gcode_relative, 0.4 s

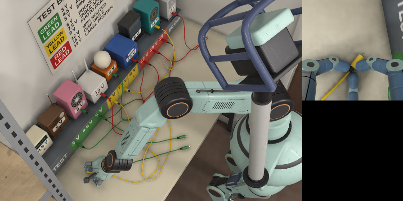R 473 467 7, 55 16 -82, 62 -73 28, 14, tips 0 -15 132, 13 7 133, -13 9 132. Base. Camera -163 806 1541, 34 -41 -84, -83 -55 -7

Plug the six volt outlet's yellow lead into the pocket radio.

G91 G1 X0.1 Y-0.6 Z0.3 A0.0 B0.0 C0.0 S3.6
M100 (thumb) 0.0 5.3 -0.1
M100 (index) -2.0 -0.3 -0.2
M100 (middle) 5.2 -3.3 0.0
